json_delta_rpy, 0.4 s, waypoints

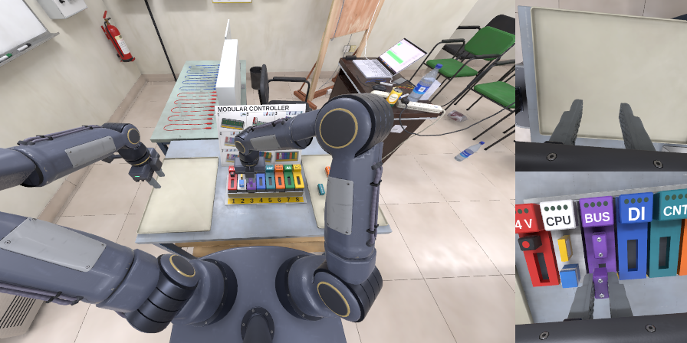R 436 12 127, 0 0 -100, -1 -100 0, 15. L 412 359 180, 0 0 -100, 100 0 0, 42. Base. Head -2 54. Camera 46 -1 729, 58 -2 -81, -4 -100 0

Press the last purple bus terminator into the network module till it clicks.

{"right": {"position": {"x": -0.6, "y": -1.8, "z": -8.4}, "rotation": {"roll": 0.2, "pitch": -0.1, "yaw": 0.0}, "grip": 0.00}, "left": {"position": {"x": -0.1, "y": -0.2, "z": 0.1}}}
